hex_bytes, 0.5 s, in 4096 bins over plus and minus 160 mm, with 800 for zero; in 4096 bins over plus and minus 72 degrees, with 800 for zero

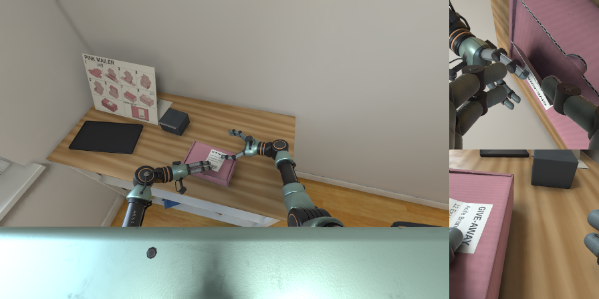R 17 677 424, -90 30 31, 29 -13 95, 111, tips 0 -64 145, 12 63 146, -12 63 147. L -81 650 293, 81 46 38, -53 84 13, 30, tips 0 24 146, 12 -23 147, -12 -23 147. Base. Head 0 60. Camera 770, 0 86 51, 100 0 0

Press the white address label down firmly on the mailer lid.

9687A27FE80080080020F8008008008008008008008008007F7808804800800800C24800800800800800800800800800800800800800800
